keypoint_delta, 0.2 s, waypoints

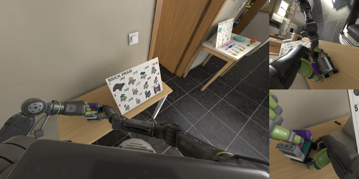R -245 633 250, -73 68 -1, -1 0 100, 53, tips 17 1 124, 16 95 125, 6 43 73, -10 41 65, -21 39 58. L -289 512 205, -2 95 31, -100 0 -5, 66, tips 15 8 124, 15 -103 125, 7 -44 74, -10 -40 66, -22 -39 60. Base. Camera 1425, 0 81 59, 100 0 0

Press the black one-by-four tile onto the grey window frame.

R501501500501501515501501486t498503500i499497500m500500500r500500499l500500499 L500500500494500500506500500t500505499i500496499m500500500r500500499l500500500 B500500500
